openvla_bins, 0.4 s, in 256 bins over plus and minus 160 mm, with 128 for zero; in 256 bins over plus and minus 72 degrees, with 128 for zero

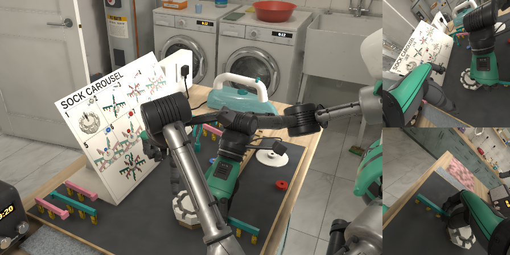R 74 206 808, -1 86 52, -48 45 -75, 2, tips 16 38 123, 24 55 125, 6 55 125, -10 42 56, -22 41 51. L -42 88 720, 0 85 52, 17 52 -84, 96, tips 15 12 123, 24 -106 124, 6 -106 126, -10 -40 70, -21 -38 63. Base. Camera 648, 0 -86 -52

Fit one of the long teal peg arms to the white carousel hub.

128 128 128 126 129 125 17 126 108 136 130 139 132 129 138 132 128 128 128 128 128 128 128 128 128 128 128 128 189 128 114 129 128 142 129 128 141 127 128 127 126 128 127 125 128 128 128
